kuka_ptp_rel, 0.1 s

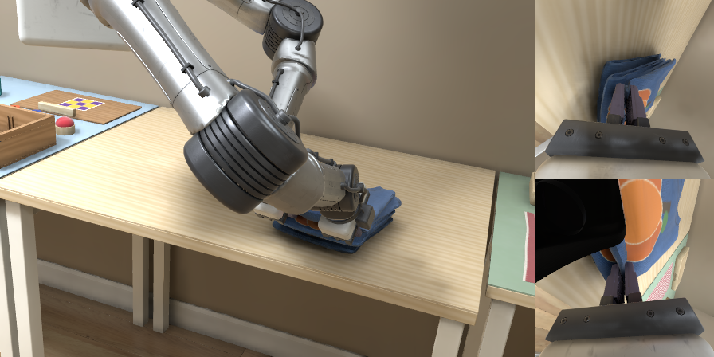R joints 48 49 -91 105 41 -20 -75, 461 -139 840, 39 62 -68, 36 57 73, 6. L joints 68 -19 -127 79 63 -105 79, 355 -71 839, 40 62 -68, 36 57 74, 7. Torso joints 503. Base. Camera 198 -1104 1325, 10 92 -38, 99 -8 8

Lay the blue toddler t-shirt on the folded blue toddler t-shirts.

R: PTP_REL {A1 -0.14, A2 0.28, A3 0.06, A4 0.28, A5 -0.15, A6 0.02, A7 0.05}
R: GRIP(4.2)
L: PTP_REL {A1 -0.19, A2 -0.15, A3 -0.06, A4 -0.14, A5 -0.03, A6 -0.04, A7 0.08}
L: GRIP(5.6)
